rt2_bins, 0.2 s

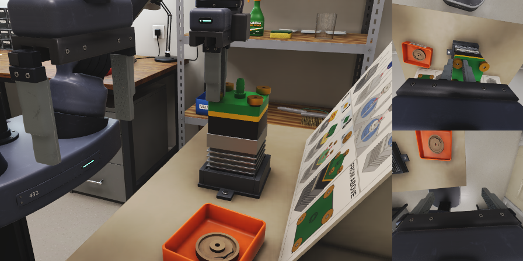R 450 -190 176, 0 0 -100, 9 -100 0, 110. L 484 42 162, 0 0 -100, -14 99 0, 21. Camera 691 -430 301, -42 83 -37, 89 46 0

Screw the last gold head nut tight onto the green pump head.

0 128 128 128 128 128 128 1 128 128 128 128 128 124 254
